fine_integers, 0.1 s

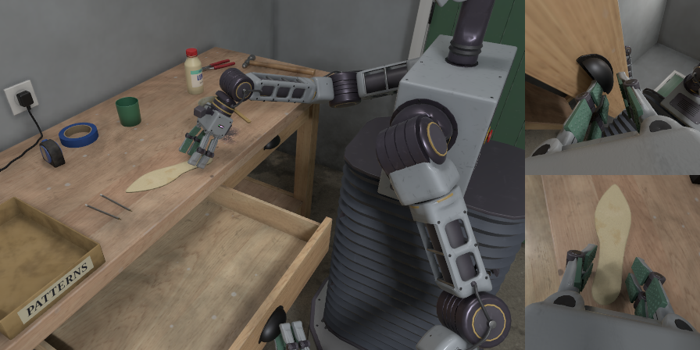R 611 262 190, 31 54 -78, 87 -49 0, 60. L 156 524 36, 68 -63 37, -49 -2 87, 26. Camera -75 995 845, 43 -68 -59, -85 -53 0
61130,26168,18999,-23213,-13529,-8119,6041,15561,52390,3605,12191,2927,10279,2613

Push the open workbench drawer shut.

60884,25948,21224,-23198,-13518,-8147,6039,17480,52284,3271,12262,3064,10180,1200
